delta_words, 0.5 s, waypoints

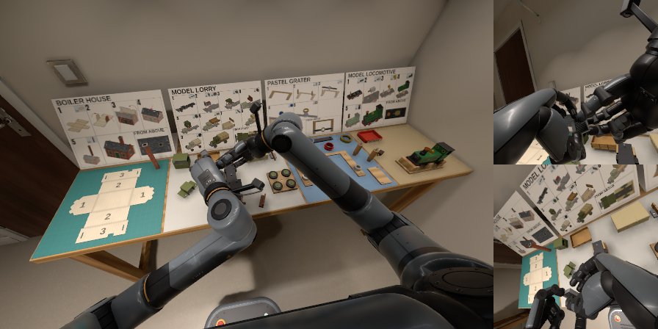R -78 394 366, -84 31 -45, -10 71 69, 19, tips 17 29 123, 25 65 125, 6 64 124, -13 40 67. L -103 405 355, -7 72 69, 65 56 -51, 12, tips 17 -26 108, 26 -64 109, 6 -44 65, -13 -42 58. Base. Camera 608, 0 74 67, 100 0 0

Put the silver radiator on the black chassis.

R left 5 down 1 near 2 tipaway 2 cw 1 open 1t500500500i500500500m500500500r500500500 L left 1 down 1 tipaway 0 close 12t501497499i500504498m500500500r500500500 B500500501
